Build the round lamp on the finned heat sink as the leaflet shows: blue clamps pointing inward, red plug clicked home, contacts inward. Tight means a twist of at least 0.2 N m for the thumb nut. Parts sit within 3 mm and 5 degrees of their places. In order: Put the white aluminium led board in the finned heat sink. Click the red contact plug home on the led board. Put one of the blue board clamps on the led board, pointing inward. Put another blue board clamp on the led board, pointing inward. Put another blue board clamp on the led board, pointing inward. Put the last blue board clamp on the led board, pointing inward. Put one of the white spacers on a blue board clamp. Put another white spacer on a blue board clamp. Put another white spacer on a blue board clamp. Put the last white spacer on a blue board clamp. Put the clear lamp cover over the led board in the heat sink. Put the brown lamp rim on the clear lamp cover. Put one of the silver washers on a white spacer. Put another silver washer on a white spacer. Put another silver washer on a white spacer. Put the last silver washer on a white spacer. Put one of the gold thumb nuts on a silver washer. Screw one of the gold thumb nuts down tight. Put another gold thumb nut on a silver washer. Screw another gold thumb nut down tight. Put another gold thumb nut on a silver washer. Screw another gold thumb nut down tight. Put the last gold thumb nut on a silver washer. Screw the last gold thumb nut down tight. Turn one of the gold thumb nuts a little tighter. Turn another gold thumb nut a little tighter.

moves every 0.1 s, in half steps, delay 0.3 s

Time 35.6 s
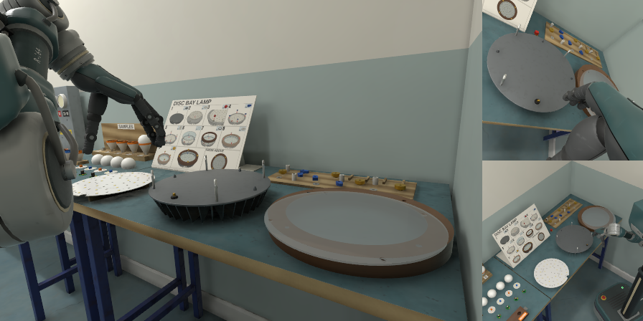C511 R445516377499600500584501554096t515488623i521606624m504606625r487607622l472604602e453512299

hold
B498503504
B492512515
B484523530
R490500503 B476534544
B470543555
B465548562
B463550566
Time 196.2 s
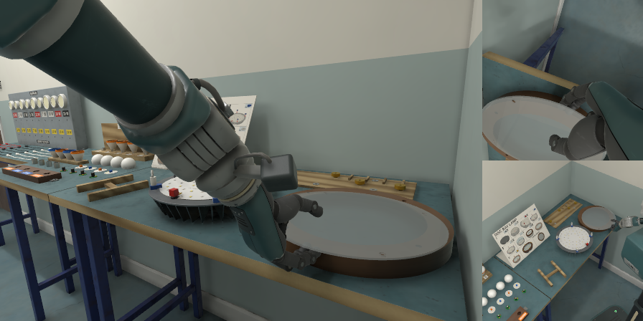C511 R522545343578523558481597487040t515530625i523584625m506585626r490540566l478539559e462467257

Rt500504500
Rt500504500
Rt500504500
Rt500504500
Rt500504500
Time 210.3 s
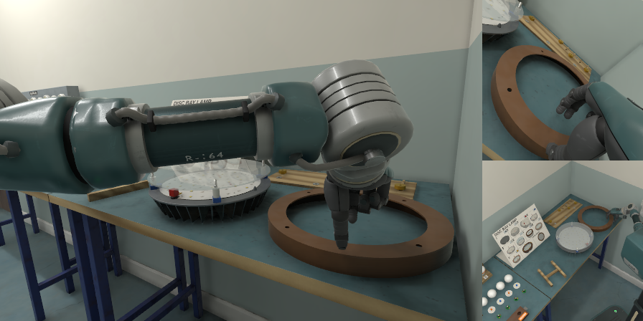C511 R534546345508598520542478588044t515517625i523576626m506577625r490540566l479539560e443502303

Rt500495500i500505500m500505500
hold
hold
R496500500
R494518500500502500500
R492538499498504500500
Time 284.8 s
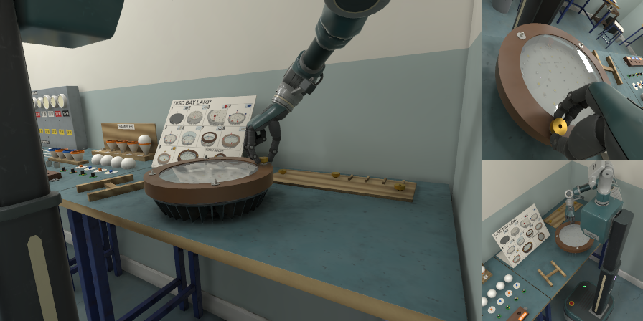C511 R512536426499600499400500506018t515531624i524565625m506562625r490543556l478541551e544454356

R494500498502574500500
R494502498500562498500
R496502498500554498500
R496500500500550500500
R494500500500546500500
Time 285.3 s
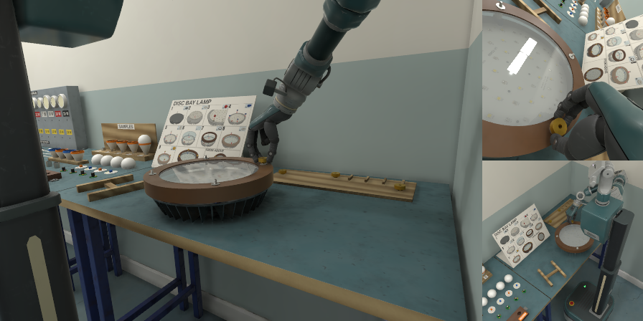C511 R512536426499600499433500574017t515531624i524565625m506562625r490543556l478541551e542448341

R494502500500542500500
R494500500500542500500
R494500500500542500500
R494502500500542500500
R494500500500544500500
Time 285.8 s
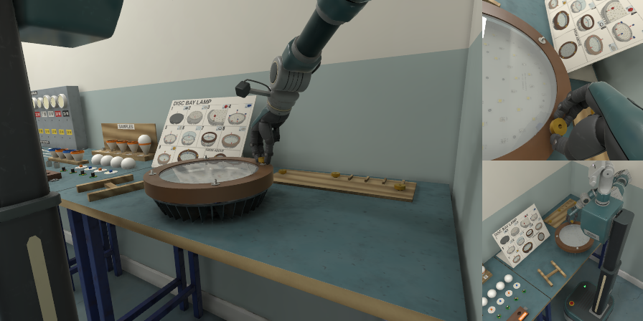C511 R512536426499600499469501595018t515531624i524565625m506562625r490543556l478541551e540447336

R494500500500548500500
R496502502500550500500
R496500502500554500500
R496500502500560498500
R496500502500572498500
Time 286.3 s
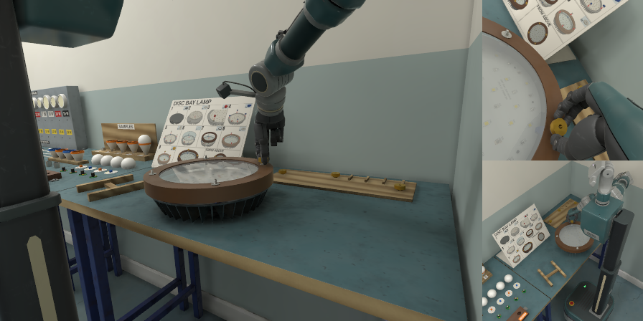C511 R512536426499600499511501599018t514531624i524564625m506562625r490543556l478541551e539451334

R496500502500584500500e494558534
R496500502500592500500
R496500504500594498500
R496500504500596498500
R496500502498594500500e468582566
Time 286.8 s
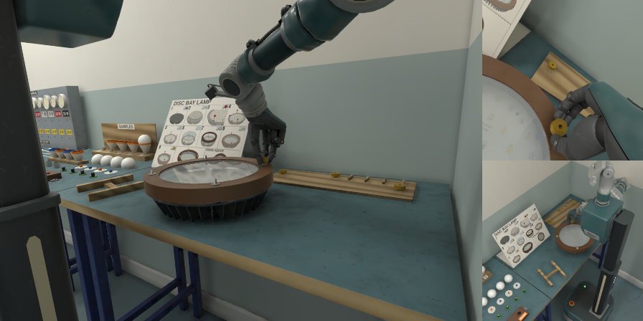C511 R512536426499600500572501570018t514530624i524564624m506562625r490543556l478541551e536464340

R496500502498572500500t505511497i498495499
R496500502498536500500
hold
R498500502498502500500
hold
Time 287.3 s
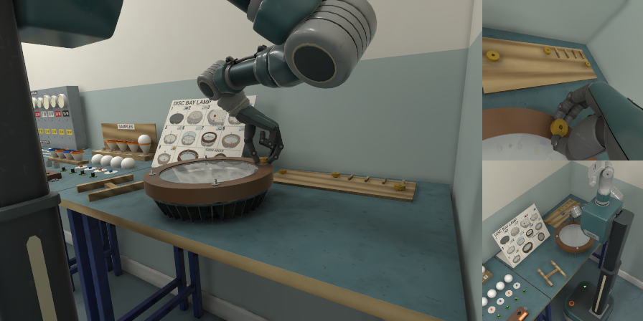C511 R512536426500600501600500510018t513531624i523564625m506562626r490543556l478541551e530482353

hold
R496500500498496500500t502505499i500497499m500498499
R494498500498486500500t501500500i501500500m500499500
R496500500498448500500t500499500i500501500m500501500
R498500500498410502500t500498500i499501500m500502500
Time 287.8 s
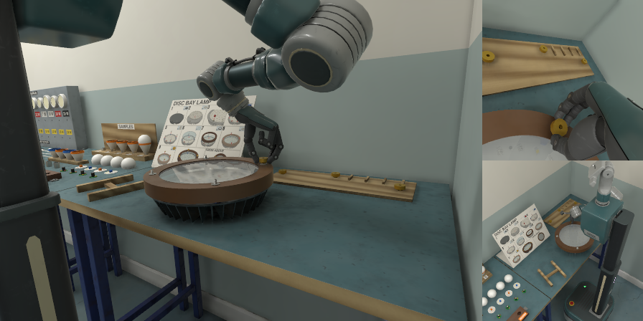C511 R512536426500600500600500510018t514531624i523564625m506562626r490543556l478541551e530482354

R498498500500392502500t500498500i499502500m500502500e539392426
R496498500500390502500t500497500i500503500m500503500
R496500498500396500500t500495500i500504500m500506499r500499504l500499502
R498500498500402500500i501503500m501505499l501498505
R500498498500416502500t501498500r500498507l500499504
